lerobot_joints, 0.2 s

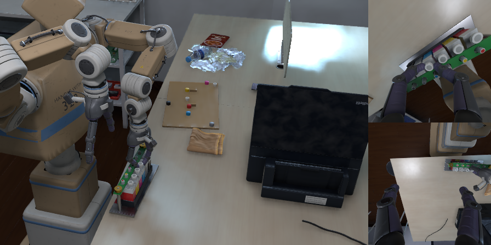R joints 153 36 -112 125 -75 49 86, 280 -249 385, 0 0 -100, 0 100 0, 126, tips 0 -74 146, 0 74 147. L joints 98 -8 -110 101 -68 3 -104, 287 26 107, 0 0 -100, -53 -85 0, 15, tips 0 15 146, 0 -16 147. Torso joints 499. Base. Camera 722 -1155 1094, -19 82 -55, 97 25 2
{"right_j1.pos": 153.2, "right_j2.pos": 35.9, "right_j3.pos": -112.4, "right_j4.pos": 125.0, "right_j5.pos": -75.3, "right_j6.pos": 49.3, "right_j7.pos": 85.5, "right_grip.pos": 100, "right_thumb_x.pos": 0.0, "right_thumb_y.pos": -74.4, "right_thumb_z.pos": 146.1, "right_index_x.pos": 0.0, "right_index_y.pos": 73.7, "right_index_z.pos": 146.7, "left_j1.pos": 98.0, "left_j2.pos": -8.1, "left_j3.pos": -109.9, "left_j4.pos": 100.8, "left_j5.pos": -68.4, "left_j6.pos": 2.6, "left_j7.pos": -103.9, "left_grip.pos": 12, "left_thumb_x.pos": 0.0, "left_thumb_y.pos": 15.2, "left_thumb_z.pos": 146.3, "left_index_x.pos": 0.0, "left_index_y.pos": -16.4, "left_index_z.pos": 147.3, "t1.pos": 498.9, "forward.pos": 0.0, "left.pos": 0.0, "turn_left.pos": 0.0}

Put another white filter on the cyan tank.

{"right_j1.pos": 153.2, "right_j2.pos": 35.9, "right_j3.pos": -112.4, "right_j4.pos": 125.0, "right_j5.pos": -75.3, "right_j6.pos": 49.3, "right_j7.pos": 85.6, "right_grip.pos": 100, "right_thumb_x.pos": 0.0, "right_thumb_y.pos": -74.4, "right_thumb_z.pos": 146.1, "right_index_x.pos": 0.0, "right_index_y.pos": 73.6, "right_index_z.pos": 146.8, "left_j1.pos": 98.8, "left_j2.pos": -7.3, "left_j3.pos": -109.0, "left_j4.pos": 102.1, "left_j5.pos": -69.1, "left_j6.pos": 3.2, "left_j7.pos": -102.3, "left_grip.pos": 16, "left_thumb_x.pos": 0.0, "left_thumb_y.pos": 19.2, "left_thumb_z.pos": 146.3, "left_index_x.pos": 0.0, "left_index_y.pos": -20.3, "left_index_z.pos": 147.2, "t1.pos": 498.9, "forward.pos": 0.0, "left.pos": 0.0, "turn_left.pos": 0.0}
